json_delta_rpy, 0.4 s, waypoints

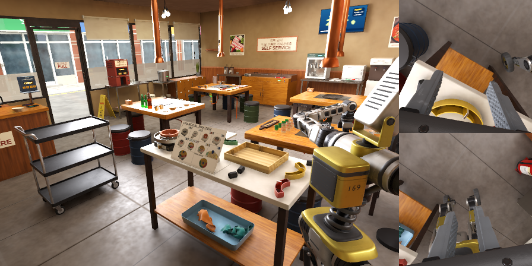R 381 -133 432, 1 0 -100, 0 -100 0, 24. L 381 503 248, 3 -3 -100, -54 -84 1, 60. Base. Camera -690 -719 798, 15 93 -33, 99 -17 -3

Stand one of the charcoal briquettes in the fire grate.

{"right": {"position": {"x": -0.2, "y": 0.1, "z": 0.1}}, "left": {"position": {"x": -17.2, "y": 89.8, "z": -64.5}, "rotation": {"roll": 16.8, "pitch": 23.8, "yaw": -0.3}}}
